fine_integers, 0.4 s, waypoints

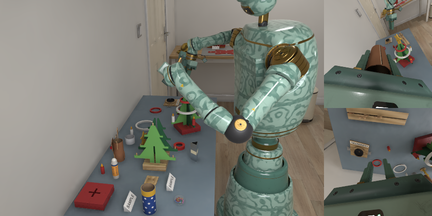R 321 -447 950, 28 3 -96, -22 97 -4, 29. L 468 7 1118, -1 -95 -30, -73 21 -65, 45. Base. Camera 599 1180 1484, -7 -91 -40, -99 10 -4
32134,-44721,94958,-3273,28426,-66,2916,46811,696,111806,8739,-20283,14838,4544,0,0,0

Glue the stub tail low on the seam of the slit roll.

26359,-50079,88863,-592,28329,-290,2516,46890,577,111812,12859,-16132,11816,4243,1,4,-1
